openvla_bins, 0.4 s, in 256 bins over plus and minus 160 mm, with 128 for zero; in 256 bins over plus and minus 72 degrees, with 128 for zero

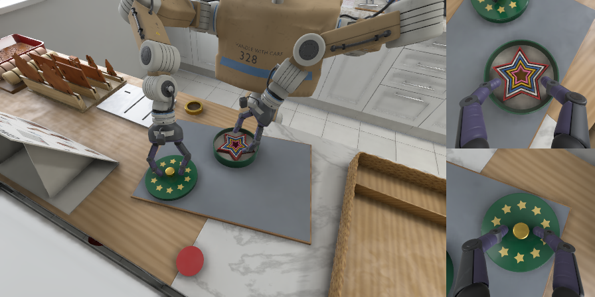R -154 67 628, 2 93 37, -100 4 -5, 43, tips 0 -30 146, 0 30 146. L 57 -30 684, -48 66 58, -29 -74 61, 70, tips 0 44 146, 0 -43 147. Base. Camera 1427, 1 -64 -77

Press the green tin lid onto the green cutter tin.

127 128 128 128 128 128 50 128 134 127 128 119 126 164 117 87 128 122 121 149 128 127 128 128 128 128 128 128 128
